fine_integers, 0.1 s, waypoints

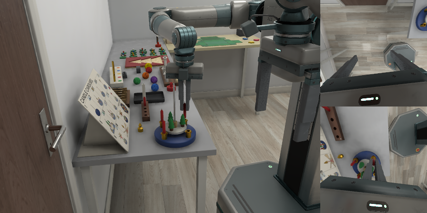R 486 3 104, 0 0 -100, -91 41 0, 10. L 414 441 260, 0 0 -100, 0 -100 0, 128. Base. Camera 766 892 541, -18 -89 -42, -97 22 -4
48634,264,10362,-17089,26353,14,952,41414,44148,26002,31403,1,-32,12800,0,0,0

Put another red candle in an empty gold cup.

48731,350,9714,-17243,26315,-9,560,41399,44102,26022,31413,3,-18,12800,70,32,-1
